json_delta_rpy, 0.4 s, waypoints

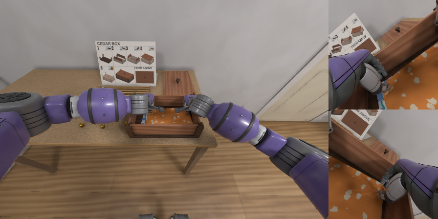R 570 -123 57, 17 -1 -99, 98 -3 17, 12, tips 16 35 124, 21 61 125, 4 62 125, -12 57 122. L 576 74 59, 17 -1 -98, -98 3 -17, 18, tips 15 -30 124, 21 -63 125, 4 -63 125, -13 -64 122. Base. Head 0 49. Camera 160 0 522, 66 0 -75, 0 -100 0

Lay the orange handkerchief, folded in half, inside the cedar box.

{"right": {"position": {"x": -16.5, "y": -0.4, "z": 58.4}, "rotation": {"roll": 0.4, "pitch": 3.2, "yaw": -0.3}, "grip": 0.18, "thumb": {"thumb_x": -1.0, "thumb_y": -4.5, "thumb_z": 0.9}, "index": {"index_x": 0.0, "index_y": 2.4, "index_z": 1.2}, "middle": {"middle_x": 0.0, "middle_y": 0.4, "middle_z": 0.4}, "ring": {"ring_x": -1.3, "ring_y": 8.6, "ring_z": -0.7}}, "left": {"position": {"x": -16.5, "y": 0.1, "z": 56.6}, "rotation": {"roll": 0.2, "pitch": 3.3, "yaw": 0.0}, "thumb": {"thumb_x": -0.1, "thumb_y": 0.8, "thumb_z": 0.1}, "index": {"index_x": 0.0, "index_y": -0.5, "index_z": 0.1}, "middle": {"middle_x": 0.0, "middle_y": -0.5, "middle_z": 0.0}, "ring": {"ring_x": 0.0, "ring_y": -0.1, "ring_z": 0.0}}, "base": {"forward": 0.0, "left": 0.1, "turn_left": 0.0}, "head": {"pan": 0.1, "tilt": 0.0}}
